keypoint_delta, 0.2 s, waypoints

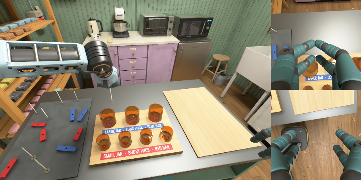R 370 314 160, 0 98 20, 100 0 0, 76, tips 19 -46 131, 19 46 131, -19 46 131, -19 -47 131. L -114 316 452, -6 79 60, 100 1 8, 0, tips 19 5 131, 19 -8 131, -19 -8 131, -19 8 131. Base. Camera 546, 0 62 78, 100 0 0

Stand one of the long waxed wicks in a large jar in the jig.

R500500500496500500505500500t500500500i500501500m500501500 L564495480501501500501501500t500497499i500504498m500505498r500495498 B500500500
